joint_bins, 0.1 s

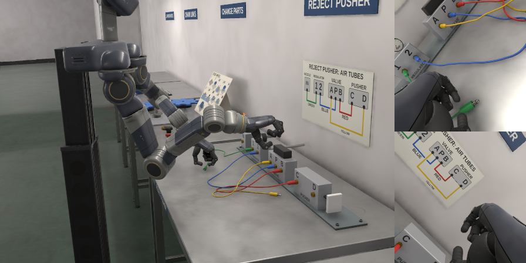R joints -7 26 37 104 33 -68 -53, 590 -281 228, 61 0 -79, 75 31 58, 14, tips 17 26 106, 17 67 107, 6 44 75, -10 40 66, -22 39 59. L joints 67 56 -129 118 6 -59 68, 371 129 12, 0 -1 -100, -97 24 0, 11, tips 17 -29 106, 17 -65 108, 6 -43 74, -10 -41 66, -21 -39 60. Torso joints 651. Base. Camera 293 -1635 631, 3 97 -25, 100 -4 -4

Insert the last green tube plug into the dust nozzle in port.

128 128 128 128 128 128 128 38 128 128 128 128 128 128 128 128 128 128 128 128 128 128 128 128 126 126 125 125 130 129 29 128 128 128 128 128 128 128 128 128 128 128 128 128 128 128 128 128 128 128
